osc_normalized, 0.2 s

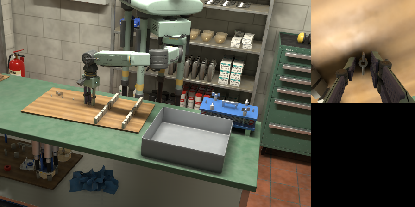R 245 -494 30, 0 0 -100, -91 -42 0, 30. Base. Camera 1988 -1041 870, -80 43 -42, 45 89 7

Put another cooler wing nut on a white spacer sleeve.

[0.000, 0.000, 0.000, 0.000, 0.000, 0.000, 0.84, 0.000, 0.000, 0.000]
